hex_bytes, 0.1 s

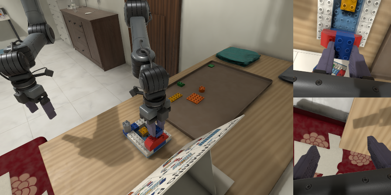R -441 421 494, 0 100 0, 91 1 -41, 94. L 0 463 410, 0 100 0, 77 0 64, 30. Base. Camera 560, -5 61 79, 100 7 0

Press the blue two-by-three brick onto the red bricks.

8008008008008008000007FF7FE826800800800C4C800800800
